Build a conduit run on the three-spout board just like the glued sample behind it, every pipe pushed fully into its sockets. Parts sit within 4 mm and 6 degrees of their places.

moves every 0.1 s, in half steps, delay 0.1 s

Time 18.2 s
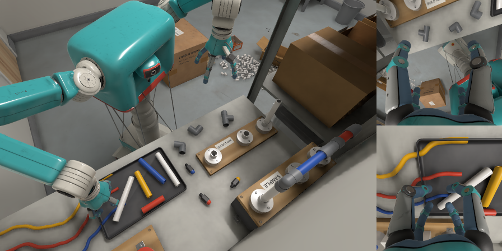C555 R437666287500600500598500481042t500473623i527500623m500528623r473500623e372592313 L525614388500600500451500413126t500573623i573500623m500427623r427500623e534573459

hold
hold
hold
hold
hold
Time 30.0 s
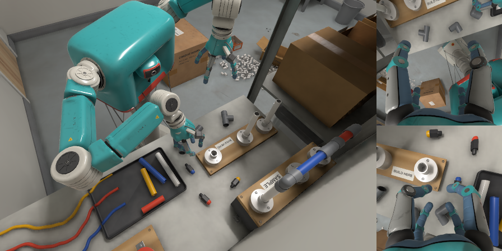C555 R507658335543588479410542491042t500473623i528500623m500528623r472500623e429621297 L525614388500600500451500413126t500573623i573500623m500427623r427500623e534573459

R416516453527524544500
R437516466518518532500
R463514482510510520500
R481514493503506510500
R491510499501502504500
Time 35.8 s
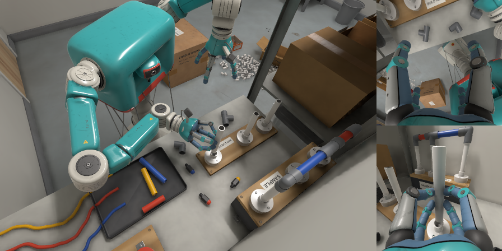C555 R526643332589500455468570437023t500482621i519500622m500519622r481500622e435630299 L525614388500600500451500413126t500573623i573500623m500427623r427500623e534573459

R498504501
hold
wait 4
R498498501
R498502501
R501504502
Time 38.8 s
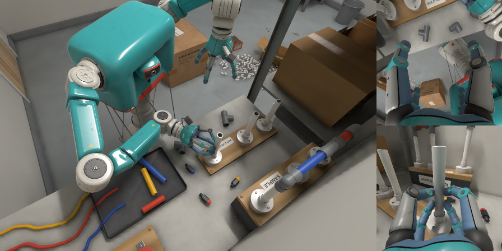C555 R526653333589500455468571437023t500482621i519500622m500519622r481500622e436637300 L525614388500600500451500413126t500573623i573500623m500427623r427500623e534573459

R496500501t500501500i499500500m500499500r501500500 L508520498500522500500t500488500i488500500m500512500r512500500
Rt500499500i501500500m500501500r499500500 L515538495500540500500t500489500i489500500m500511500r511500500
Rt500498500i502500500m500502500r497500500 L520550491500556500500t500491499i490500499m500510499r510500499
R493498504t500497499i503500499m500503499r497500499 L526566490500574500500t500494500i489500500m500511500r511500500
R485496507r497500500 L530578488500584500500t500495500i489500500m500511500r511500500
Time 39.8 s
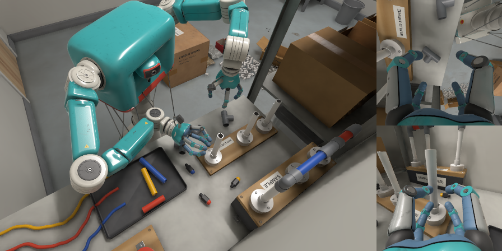C555 R517652331587504450464573442037t500475622i525500623m500526623r474500623e432636299 L538646383500600500401500512083t500548623i547500623m500453623r453500623e544595455

R462490394528536502500i502500500e446462483 L528576489500578500500t500501500i499500500m500501500r501500500
R466488379532540500500t500499500m500501500 L524564490500564500500t500499500i505500500m500495500r495500500
R466486372535544499500i501500500 L515552495500548500500
R463484377542548499500 L508536498500528500500t500498500
R461482391548552499500 L504522499497512499500
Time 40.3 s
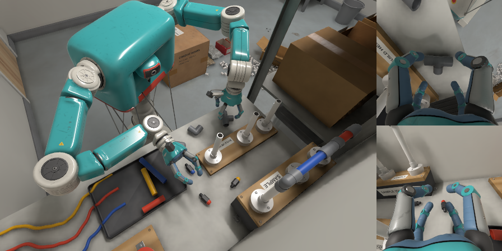C555 R508650304568520429451584476041t500473623i527500623m500527623r473500623e418627295 L544663381500600500422499563080t500548623i546500623m500454623r454500623e546607453

R464482427556550499500 L500510500497504499500
R463484463566550496500 L499504503500502500500
R464490511573546492500 L498500501
R461500544579544490500
R457514556578546488500
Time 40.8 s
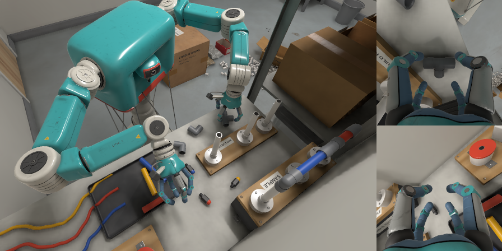C555 R497648290534565432461575553041t500473623i527500623m500527623r473500623e413619295 L544667380500600500427500568080t500547623i547500623m500453623r453500623e546610453

R447528550574550487500
R435544527568556489500
R431552501558558490500e430492505
R438552482542552493500
R450546476529540497500
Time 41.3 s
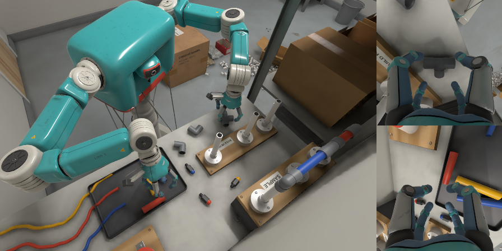C555 R481659297519593469506530595041t500473623i527500623m500527623r473500623e403618295 L544667380500600500426500568080t500547623i547500623m500453623r453500623e546610453

R471534480516524499500
R488524487506512500500
R496514495
R499508498500500500500
hold
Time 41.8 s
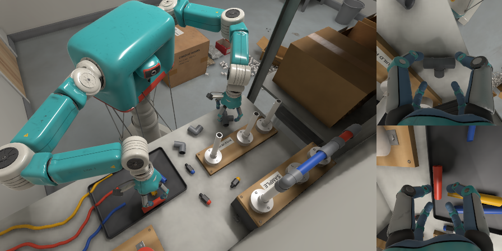C555 R476667294515596477522520596041t500473623i527500623m500527623r473500623e396618297 L544667380500600500426500568080t500547623i547500623m500453623r453500623e546610453

hold
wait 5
L497496503
hold
hold
hold
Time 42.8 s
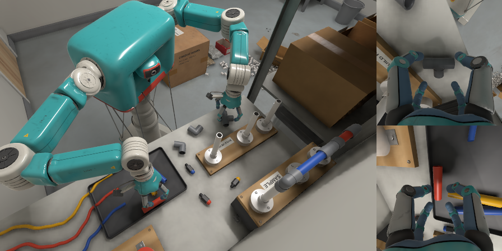C555 R476667294515596477522520596041t500473623i527500623m500527623r473500623e396618297 L544667381500600500426500568080t500547623i547500623m500453623r453500623e546610453

R502506499 L498504501t500492500i491500500m500509500r509500500
R506516498 L497512499t500488500i488500500m500512500r512500500
R510526497 L497522499501498502500t500488500i488500500m500512500r512500500
R509530495 L498526501t500488500i488500500m500512500r512500500
R505524494 L496526501t500487500i488500500m500512500r512500500
R503516497 L496522501t500488500i488500500m500512500r512500500
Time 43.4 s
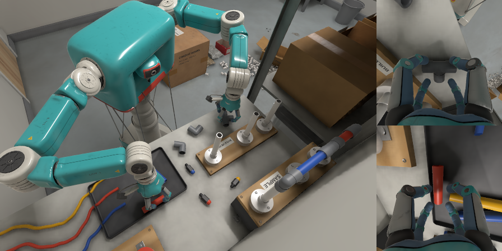C555 R478672293515596477522520596041t500473623i527500623m500527623r473500623e398621296 L544670380499600500426499567057t500535623i536500623m500464623r464500623e546612453

R499508498 L498512501t500495498i493500498m500507498r507500498
Rr498500501 L500506500t500484493i477500490m500523490r523500490
Lt500473484i464500477m500537476r537500476
Lt500468479i459500468m500543467r543500467
Lt500470480i460500469
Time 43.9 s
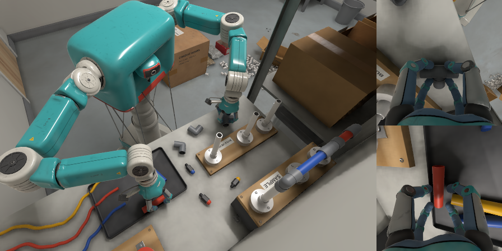C555 R479675292516596476522520596041t500473623i527500623m500527623r474500622e398622296 L544675380499600500426499567035t500523622i523500622m500475622r475500622e546614452

Rr497500501
Rr497500502
hold
Rt500499501
Rr497500502
Rr496500502
hold
Rr496500502 L500498500500500500500
hold
Rr495500502
hold
Rt500502500i499500500m500499500r498500502 Lt500475485i464499475m499538474r538499474
R498506501498500501500t500506498i493500498m500493498r506500499 L500500500t500489495i483500492m500518492r518500492
R497506503495500497500t500512495i484500494m500484494r515500494 L500502500t500501500i501500500m500499500r499500500
R495506504495500497500t500514494i481500492m500481492r519500492 Lt500502500i502500500m500498500r498500500
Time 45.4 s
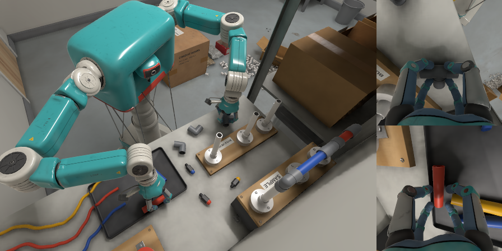C555 R479675292517595475522521595035t500476622i524500622m500524622r476500622e398622296 L544675380500600500426500567034t500522622i523500622m500475622r475500622e546614452

R497502503494500495500t500496502i505500502m500505502r495500502 L499506503t500502500i503500500m500497500r497500500
R497500505495500497500t500493503i509500503m500509503r492500503 Lt500502500i503500500m500497500r497500500
Rt500493503i510500504m500510504r492500503 L499506503t500502500
R498500501t500494502m500508503 Li502500500
Rm500508503r496500501 Lm500499500
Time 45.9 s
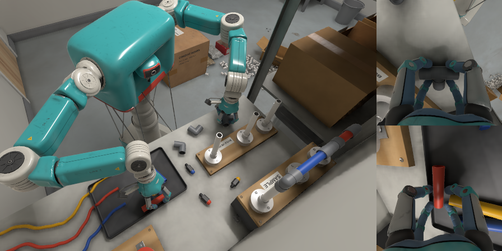C555 R478675293519594471523524594037t500473624i524500622m500523622r474500623e396622296 L544676381500600500426500567042t500526622i527500622m500471622r471500622e547614453

Rt500500499i506500502m500508502
R498498501500500500500t500502499i506500502m500508502
Rm500509502
Rt500502500i506500502r501500500 Lm500501500
Rt500501500i505500501r502500500
hold
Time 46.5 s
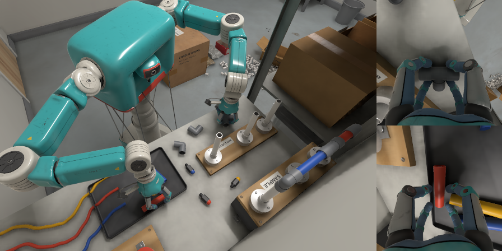C555 R478674293519594471522524594041t500473623i526500624m500527623r471500624e396622296 L544676381499600500426500567043t500526622i528500622m500470622r470500622e547615453

R498502501t500505500i497500500m500499501r505500499 Lt500499501i498500501m500502501r503500501
Ri495500500m500495500r506500499 Lt500498501m500503501
R500504500t500505500i494500500m500495500r506500500 Lt500500501i497500501m500504500r504500500
R499504498i495500500m500494500r504500500 Lt500503501i496500501m500499500r499500500
Rt500506498i491500497m500492497r508500497 Lt500495498i492500497m500509497r509500497
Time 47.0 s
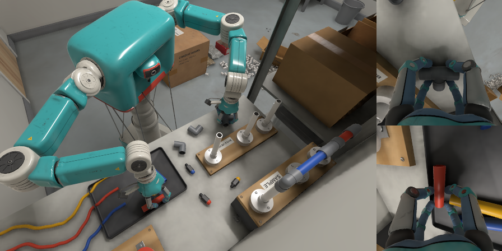C555 R479675293519594471522524594031t500479623i522500623m500523623r478500623e396622296 L544676381499600500426500567041t500526623i527500623m500472623r472500623e547614452

Rt500516492i479500489m500480490r521500489 Lt500480491i474500486m500528487r528500487
R498500501t500521488i472500483m500474484r527500483 Lt500469482i461500471m500541472r541500472
R497494503t500516491i478500487m500480489r522500488 Lt500469480i459500467m500543467r543500467
R497484503t500514493i480500489m500482491r519500490 Lt500471481i461500470
R498464507501502497500t500510495i486500493m500488494r513500494 L498492501
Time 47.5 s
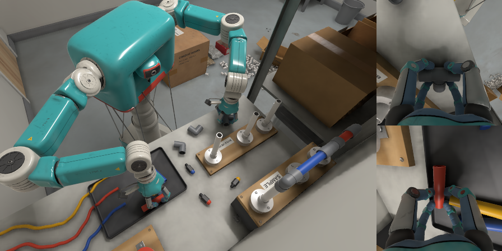C555 R478675293519594471522524594024t500482622i519500622m500519622r481500622e396622296 L544676381499600500426500567033t500521621i522500621m500475622r475500622e547615453

R502444514507506496500i485500493m500487494r514500493 L498484501i462500471r542500468
R518428524518514490500 L498468501498498501500
R536416533531524486500t500511495i484500492m500486493 L495452497497496503500
R558410545548538480500r515499493 L489432491490490509500
R573408552560548477500 L478418484485482517500
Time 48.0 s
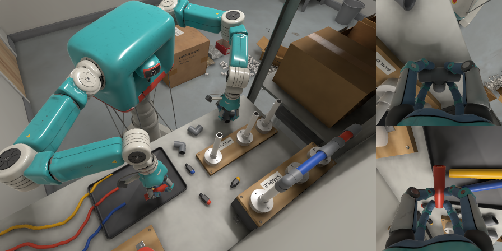C555 R484658299524596485537505593025t500481622i519500622m500519622r481500622e399618296 L543668380498600498424499565033t500521621i522500621m500475622r475500622e547612453

R583408556567552481500t500512494i482499491m500485493r516499492 L467404475476472529500
R585408557573552485500t500514493i480499489m500482491r518499490 L456398466470464539500
R588408558575550493500t500516492i478499488m500480490r521499489 L450394461467460548500
R588408560577548499500t500516491i477499487m500479489r521499488 L444394457467458555500
R588408560582546506500i478499487m500480489r521499488 L442392457469458560500i462499472r542499467
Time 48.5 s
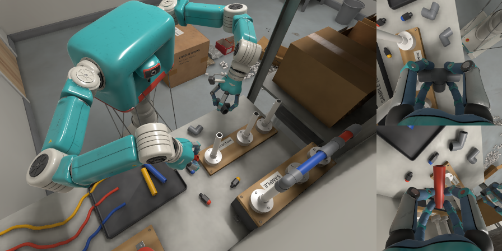C555 R507633315540586532570449550024t500482622i519500622m500519622r481500622e419621295 L532642371470590469411484542033t500521621i522500621m500475622r475500622e549607458

R586412559581542512500t500515492i478499488r520499489e584496520 L440394456472462563500
R576418556574534514500e572492521 L442396455474466565500
R562430550564526516500 L444400457479470565500
R542448539548518512500 L448410462481476560500i462499472r542499467
R522464529532512509500 L456424468485480551500i462499472r542499467e499516496
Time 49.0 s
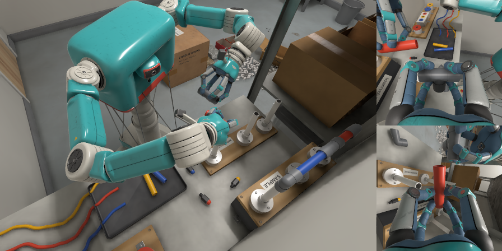C555 R528611331547557567583446487024t500482622i519500622m500519622r481500622e440620300 L516614358442552438423440522033t500521621i522500621m500475622r475500622e550610460

R504480520516506503500t500512494i481499490m500484492r517499491 L470444478489486537500i462499472r542499467e499510498
R492490513t500510496i485499493m500487494r513499494 L477462486493494525500i462498473r542499467e498508492
R490498507i485499492r513499493 L487486493498498513500i462498473m500542467r542498467e499510496
Rt500510495i485499493r513499494 L497492497i462498473r542498467
R495494504i486499493m500488495r513499494 Li462498472r542498467
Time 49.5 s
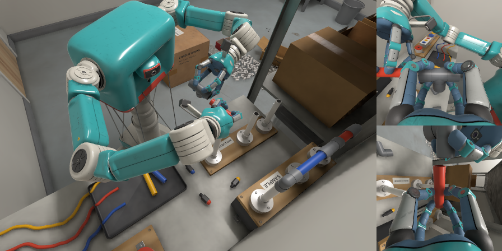C555 R529608334548551571584451478025t500481623i519500622m500519622r481500622e442620301 L510603353437532430439423520033t500521621i522500621m500475622r475500622e550613458

Rt500510495i486499493m500489495r512499494 Li462498472r542498467
Ri487498494r512498495 Li462498472r542498467
Ri487498494r512498495 Li462498473r542498467
Ri487498494r512498495 Li462498473r542498467
Ri487498494r512498495 Li462498473r542498467
Ri487498494r512498495 Li462498473r542498467
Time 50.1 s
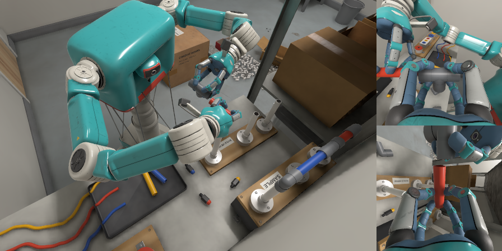C555 R528608335548551571584450479025t500481622i519500622m500519622r481500622e442620301 L510603353437532430439424520033t500521621i522500621m500475622r475500622e550613458

Rt500509496i487498494r512498495 Li462498473r542498467
Ri487498494r512498495 Li462497473m499542467r542498467
R499496503i487498494r512498494 Li462497473m499542467r542498467
R500494506500498500500i487498494m500490495r512498494 Li462497472r542498466
R499492511i488498495r512498495 Lt500473482i462497472r542498466
R499492511500498500500i488498494r511498495 Li462497473m499542466r542498467
R499490511500498500500i487498494r512498495 Li462497473m499542466r542497467
R497490509500498500500i487498494r512498495 Li462497473r542497467
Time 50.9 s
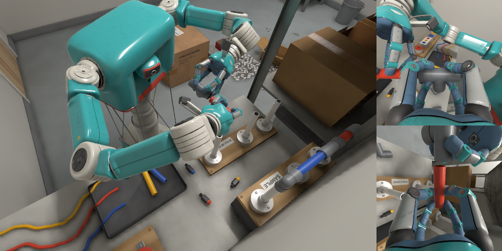C555 R528607336547551572584450480025t500481622i520500622m500520622r481500622e442620302 L510603353437532430439424520033t500521621i522500621m500475622r475500622e550613458

R495492510i486498493m500489495r512498494 Li462497473m499542467r542497467
R490494509i486498493r512498494 Li462497473m499542467r542497467
R490496507i487498493r512498494 Li462497473m499542467r542497467
R490496507t500510495i486498493r512497494 Li462497473m499542467r542497467
R488496508i486497493r512497494 Lt500473483i463497473m499542467r542497467
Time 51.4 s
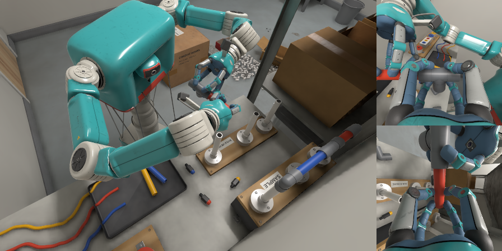C555 R527606338547551572585450480025t500481622i519500622m500520622r481500622e442619301 L510603354437532430439424520033t500521621i522500621m500475622r475500622e550613458

R488496508i485497493m500488495r513497494 Li463497473m499542467r542497467
R488496510500498500500t500511495i485497493m500487495r514497494 Li463497473m499542467r542497467
R490496509t500513494i482497491m500484493r517497492 Li463497473m499542467r542497467
R490496507t500515492i479497489m500482491r519497490 Li463497474m499542467r542497467
R488496508t500516491i477497487m500480489r521497488 Li463497474m499542467r542497467
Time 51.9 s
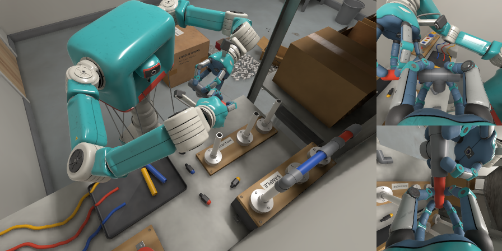C555 R525606340546551572585451481024t500482622i520500622m500519622r481500622e441620301 L510603353437532430439424520033t500522621i522500621m500475622r475500622e550613458

R490496507t500515492i478497488m500481490r520497489 Li463497474m499542467r542497467
R492496507t500514493i479497489r519497490 Li463497474m499542467r542497467
R497496503i479497489r519497490 Li463497474m499542467r542497467
R500496500i479497489r519497490 Li463497474m499542467r542497467
Ri479497489m500482491r519497490 Li463496474m499542467r542497467
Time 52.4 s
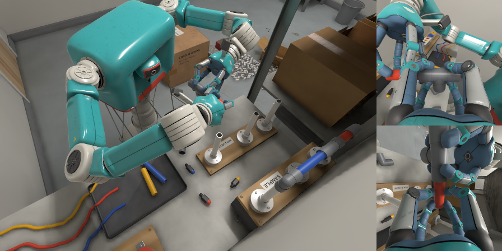C555 R523605341546551572585451481024t500482622i519500622m500519622r481500622e439620300 L510603354436532430439424520033t500522621i522500621m500475622r475500622e550613458

R498498501i479497489r519497490 Li463496474m499542467r542497467
Ri480497489r518497490 Li463496474m499542467r542497467
Rt500513493i480497489m500483491r518497490 Li463496474r542497466
Rt500510495i485498493m500487494r514498494 Li463496474r542497466
Rt500504498i495499498m500495498r505499498 Li463496474m499542466r542497466
R497496499t500499500i501500500m500501500r499500500 Li463496474m499542466r542497466
Rt500498500i502500500m500502500r498500500 Li463496474m499542466r542497466
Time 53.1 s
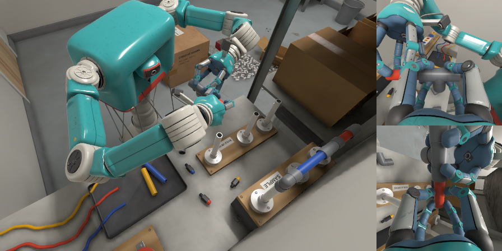C555 R524605341546551572585451481025t500481622i520500622m500520622r481500622e440620300 L510603353437532430439424520033t500522621i522500621m500475622r475500622e550613458

Rt500497500i503500500m500503500r497500500 Li463496474m499542466r542497466
R494492495t500496500i504500500m500504500r496500500 Li463496474m499542466r542497466
R491488490t500494500i505500500m500506500r494500500 Li463496474m499542466r542497466
R486484481497500499500t500495501m500504501r495500501 Li463496474m499542466r542497466
R481484473493500498500 Li463496474m499542466r542497466
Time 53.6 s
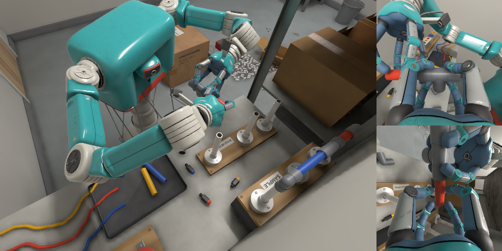C555 R523604340546551572585450481035t500476622i525500623m500525622r476500622e439620300 L510603353437532430439424520033t500522621i522500621m500475621r475500622e550613458

R476488465479500498500m500501501 Li463496474m499542466r542496466
R475496460463500497500t500499500 Li463496474m499542466r542496466
R476510457444498497500 Li463496474m499542466r542496466
R476524457427496496500 Li463496474m499542466r542496466
R478532459417490497500 Lt500474484i463496475m499542466r542496466
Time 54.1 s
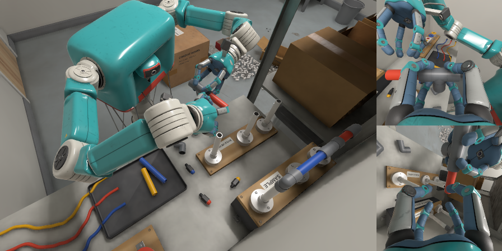C555 R517604330547567557584445495041t500473623i527500623m500527623r473500623e435613299 L510603353437532430439424520033t500522621i522500621m500475621r475500622e550613458

R481536460412486501500 Li463496475m499542466r542496466
R484538461413482502500e488472502 Li463496475m499542466r542496466
R486542462414478506500e485478500 Li463496474m499542466r542496466
R487544464417472510500 Li463496474m499542466r542496466
R492546467418466513500 Li463496474m499542466r542496466
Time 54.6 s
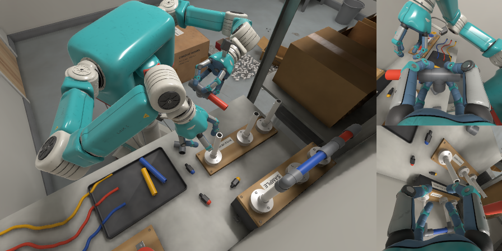C555 R513616317543590498580463546042t500472623i527500623m500527623r473500623e431605299 L510603353437532430439424520033t500522621i522500621m500475621r475500621e550613458

R495550472425458515500 Li463495474m499542466r542496466
R497554478430450518500 Li463495475m499542466r542496466
R500556485440442521500 Li463495475m499542466r542496466
R500554494447436525500 Li463495475m499542466r542496466
R499554503456428527500 Li463495475m499542466r542496466
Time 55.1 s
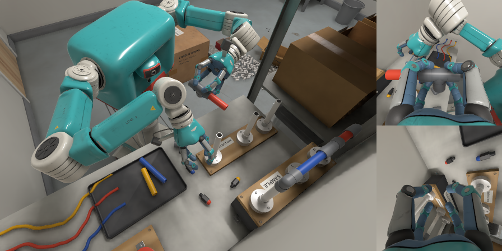C555 R512630309542579456552519583042t500472623i527500623m500527623r473500623e429607298 L510603353437532430439424520033t500522621i522500621m500475621r475500621e550613458

R495552510465424528500 Li463495475m499542466r542496466
R488550516475420533500 Li463495475m499542466r542496466
R479546521480420538500 Li463495475m499542466r542496466
R466542525484420541500 Li463495475m499542466r542496466
R454540527487424544500 Li463495475m499542466r542496466
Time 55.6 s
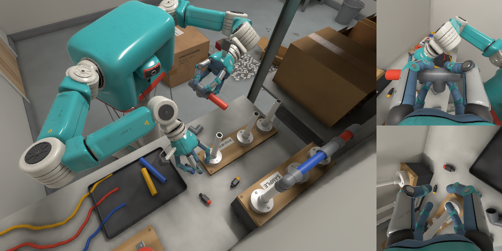C555 R510644312549579464479551584042t500472623i527500623m500527623r473500623e420610296 L510603353437532430439424520033t500522621i522500621m500475621r475500621e550613458

R443536526488426548500 Li463495475m499542466r542496466
R433536527487428552500 Li463495475m499542466r542496466
R422534527489430558500e494486502 Li463495475m499542466r542496466
R414532525490434562500 Li463495475m499542466r542496466
R411530524493440563500 Li463495475m499542466r542496466
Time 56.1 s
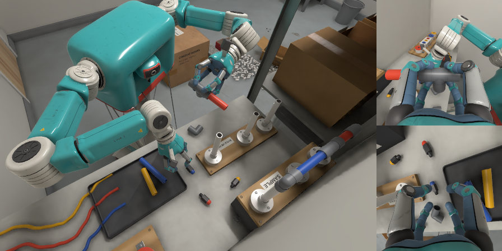C555 R494656319526595482414532540042t500472623i527500623m500527623r473500623e415608296 L510603353437532430439424520033t500522621i522500621m500475621r475500621e550613458

R412530521496446560500 Lt500475485i463495475m499542466r542496466
R428528517499456549500 Li463495475m499542466r542496466
R445526511499470536500 Li463495475m499542466r542496466
R464520505498482521500 Li463495475m499542465r542496466
R482516502499492511500 Li463495475m499542465r542496466
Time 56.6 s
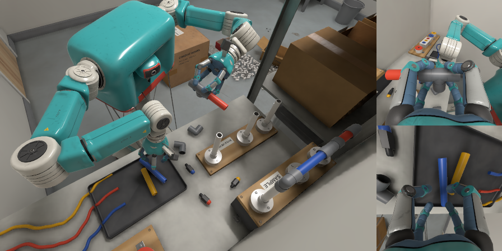C555 R473664324487597481401486497042t500472623i527500623m500527623r473500623e418609296 L510603353437532430439424520033t500522621i522500621m500475621r475500621e550613458

R491510499 Li463495475m499542466r542496466
R496506499 Li463495475m499542466r542496466
Li463495475m499542466r542496466
Li463495475m499542466r542496466
Li463495475m499542466r542495466
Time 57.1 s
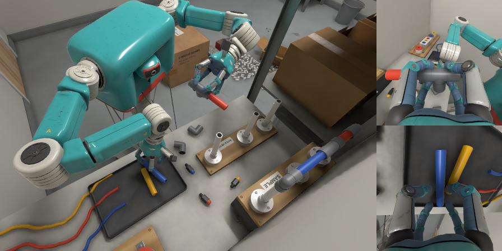C555 R470668324483597480402482494042t500472623i527500623m500527623r473500623e418611296 L510603353437532430439424520033t500522621i522500621m500475621r475500621e550613458

Li463494475m499542466r542495466
Li463494475m499542466r542495466
Li463494475m499542466r542495466
Li463494475m499542466r542495466
Li463494475m499542465r542495465
R498500501t500502500i498500501m500498500r502500500 Li463494475m499542465r542495465
R498506501t500506498i492500498m500491497r509500497 Li463494475m499542465r542495465
R496514499t500502500i499500500m500499500r501500500 Li463494475m499542466r542495466
R493520498 Li463494475m499542466r542495466
R492524496t500498501 Li463494475m499542466r542495466
R495518497 Li463494475m499542465r542495465
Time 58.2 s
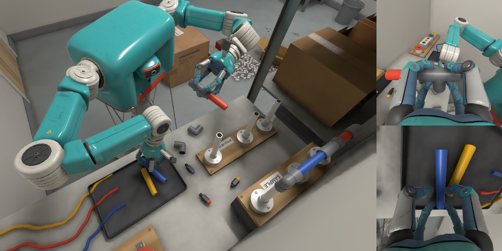C555 R470671324483597480402482494036t500475623i524500622m500524623r476500622e417612296 L510603353437532430439424520033t500522621i522500622m500475621r475500621e550613458

R497510499 Li463494475m499542465r542495465
R496506501 Li463494475m499542465r542495465
R496506501 Li463494475m499542465r542495465
R497504499 Li463494475m499542465r542495465
R497504499 Li463494475m499542465r542495465
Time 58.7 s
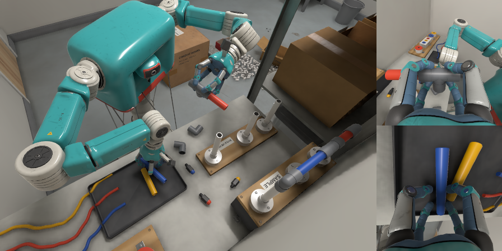C555 R469674323483597480402482494038t500474623i526500623m500526623r474500623e416614296 L510603353437532430439424520033t500522621i522500622m500475621r475500621e550613458

Li463494475m499542465r542495465
R498504501 Li463494475m499542465r542495465
Ri500500501 Li463494475m499542465r542495465
Li463494476m499542466r542495466
Li463494476r542495466
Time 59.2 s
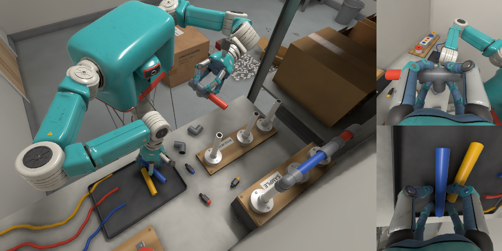C555 R469675323484597480402482494037t500475623i526500623m500526623r475500623e416614296 L510603354437532430439424520033t500522621i522500622m500475621r475500621e550613458

Rt500498501i499500500 Li463494475m499542465r542495465
Rt500502501i494500500m500496500r503500501 L499498503498500501500t500475486i463494475r542495466
R496504499t500503501i498500500m500495500r504500501 L504502511494498502500i463494475r542495466
Rt500504501m500495500 L510510524487494504500i463494475r542495466
Rt500505498i489500496m500491496r509500497 L518520543475488508500i463494475r542495466
